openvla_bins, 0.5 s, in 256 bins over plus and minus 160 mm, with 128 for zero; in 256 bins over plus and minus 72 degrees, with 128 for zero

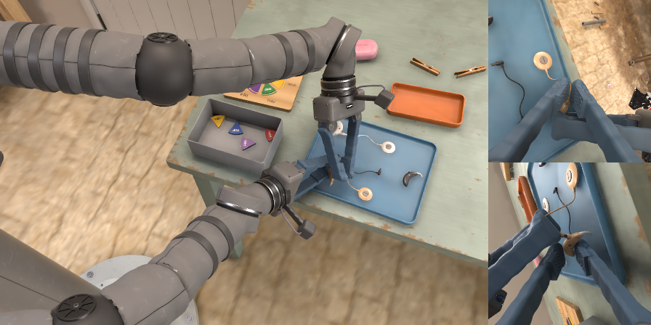R 168 11 916, 72 -28 63, -25 75 61, 14. L 196 21 881, 12 93 34, -78 31 -54, 2. Camera 858, -10 -48 -87

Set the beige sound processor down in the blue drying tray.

129 128 128 128 128 128 0 127 128 128 127 131 126 0
